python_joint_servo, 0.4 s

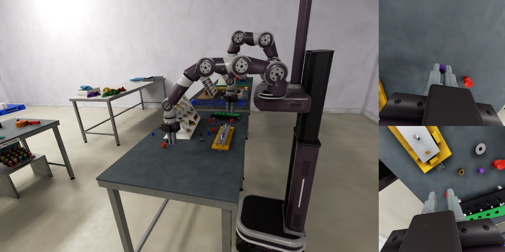R joints 1 19 50 107 -2 4 -69, 326 -192 123, 0 0 -100, 94 -34 0, 25. L joints 14 74 2 62 0 41 75, 567 317 83, 1 0 -100, 100 0 1, 12. Torso joints 866. Base. Camera 85 1208 569, 36 -86 -36, -93 -36 -7
right.servo_j([0.011, 0.328, 0.879, 1.868, -0.030, 0.063, -1.208])
right.gripper.move(0.025)
left.servo_j([0.248, 1.297, 0.035, 1.084, 0.006, 0.718, 1.317])
left.gripper.move(0.012)
torso.move(0.866)
base.move(0.000, 0.000, 0.000)

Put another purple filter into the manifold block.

right.servo_j([0.010, 0.337, 0.875, 1.858, -0.029, 0.072, -1.207])
left.servo_j([0.247, 1.313, 0.028, 1.063, 0.004, 0.733, 1.319])
left.gripper.move(0.000)
base.move(-0.078, -0.010, 0.049)
